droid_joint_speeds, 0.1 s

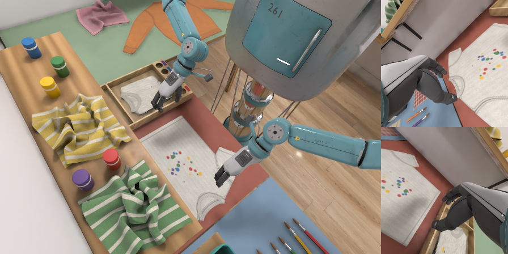R joints 25 44 -70 115 -1 -75 82, 362 -185 163, 0 0 -100, 99 -14 0, 61, tips 15 9 124, 21 85 125, 4 85 125. L joints 53 40 -98 106 10 -61 85, 406 141 162, 0 1 -100, -99 13 0, 61, tips 15 -9 124, 21 -85 125, 4 -85 125. Torso joints 491. Base. Camera 732 179 866, -44 -29 -85, -69 71 11

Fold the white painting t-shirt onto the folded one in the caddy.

[-0.16, -0.25, -0.15, -0.55, -0.33, 0.34, 0.21, 0.36, 0.000, 0.000, 0.000, 0.000, 0.000, 0.000, 0.000, 0.000, 0.000, -0.31, -0.14, -0.07, -0.51, -0.37, 0.35, 0.20, 0.36, 0.000, 0.000, 0.000, 0.000, 0.000, 0.000, 0.000, 0.000, 0.000, 0.008, 0.000, 0.000, 0.00]
